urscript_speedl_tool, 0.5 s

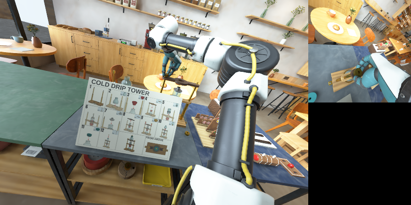R 110 168 611, -1 100 0, 72 1 69, 22, tips 17 29 124, 24 66 125, 6 65 125, -10 41 57, -22 41 51. Base. Head -57 23. Camera 1239, 12 51 85, 97 -23 0

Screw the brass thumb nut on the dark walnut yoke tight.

speedl(in_tool([0.002, 0.001, 0.001, -0.01, 0.01, 1.22]), a=5)
rq_move(239)
set_thumb([-0.001, 0.003, 0.000])
set_index([0.001, -0.002, -0.001])
set_middle([-0.001, -0.003, 0.000])
set_ring([0.000, 0.003, -0.001])
set_little([0.000, 0.000, 0.000])
set_base([0.000, 0.000, 0.000])
set_head([0.00, 0.00])
